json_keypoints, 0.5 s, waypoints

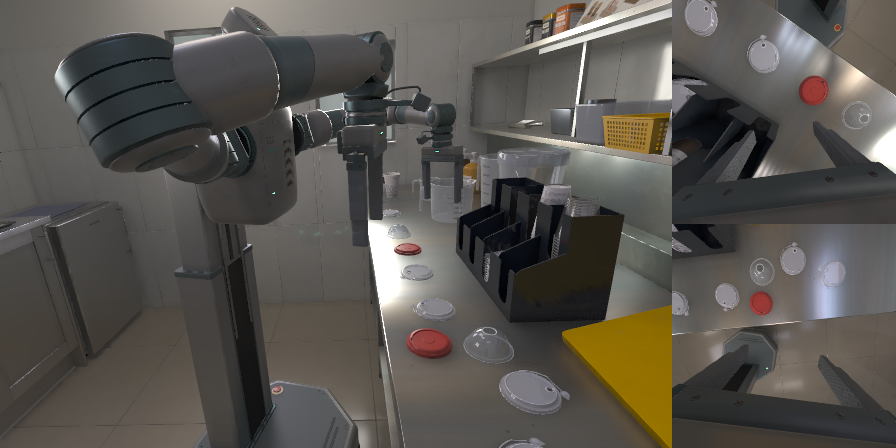R 423 -306 304, 0 0 -100, 0 -100 0, 128. L 541 332 200, 4 -2 -100, -82 57 -4, 106. Base. Camera 543 -890 494, -28 91 -30, 96 27 -6
{"right": {"points": [423.5, -305.8, 423.8, 423.3, -231.6, 303.9, 423.3, -379.6, 303.6]}, "left": {"points": [536.2, 334.8, 319.4, 489.1, 367.8, 196.7, 592.5, 296.1, 202.4]}, "base": [0.0, 0.0, 0.000]}

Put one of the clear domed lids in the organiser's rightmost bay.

{"right": {"points": [423.6, -305.7, 423.7, 423.4, -231.4, 303.9, 423.3, -379.4, 303.5]}, "left": {"points": [410.1, 458.6, 237.3, 356.6, 454.5, 112.8, 481.9, 464.5, 122.5]}, "base": [-0.1, 0.0, -0.001]}
